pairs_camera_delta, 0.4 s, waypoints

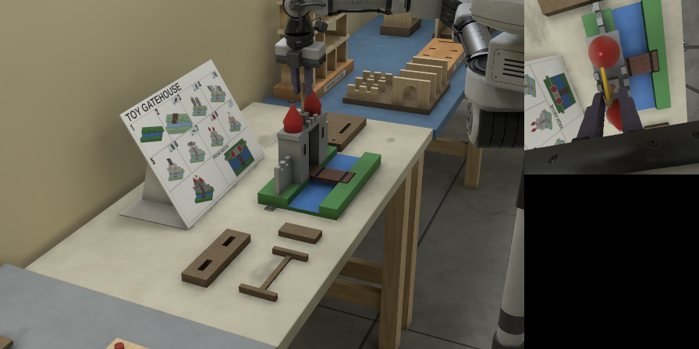R 99 -206 1714, 9 84 54, 89 18 -42, 20. Base. Camera 839, -4 -89 -45

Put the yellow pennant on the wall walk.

position x=+3 y=-40 z=-24 rotation rx=-0.1 ry=+0.1 rz=+0.1 | base forward=+0 left=+0 turn_left=+0.0
